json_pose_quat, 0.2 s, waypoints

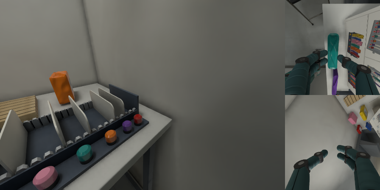R 541 -133 644, 73 46 -50, -66 65 -37, 23, tips 0 -21 145, 12 19 146, -12 20 147. L 305 468 139, 0 -1 -100, 100 -3 0, 24, tips 0 21 145, 12 -20 147, -12 -20 147. Base. Head -45 24. Camera 171 -65 204, 65 -64 -41, -71 -71 0
{"right": {"position": [0.541, -0.133, 0.644], "rotation": [0.497, -0.416, 0.761, 0.029], "gripper": 0.023, "thumb": [0.000, -0.021, 0.145], "index": [0.012, 0.019, 0.146], "middle": [-0.012, 0.020, 0.147]}, "left": {"position": [0.305, 0.468, 0.139], "rotation": [0.005, 0.718, 0.696, -0.004], "gripper": 0.024, "thumb": [0.000, 0.021, 0.145], "index": [0.012, -0.020, 0.147], "middle": [-0.012, -0.020, 0.147]}, "base": [0.000, 0.000, 0.000], "head": [-0.783, 0.420]}

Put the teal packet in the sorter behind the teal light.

{"right": {"middle": [-0.012, 0.019, 0.147]}, "left": {"position": [0.307, 0.462, 0.122], "rotation": [0.005, 0.710, 0.704, 0.000], "gripper": 0.050, "thumb": [0.000, 0.035, 0.145], "index": [0.012, -0.034, 0.147], "middle": [-0.012, -0.033, 0.147]}}
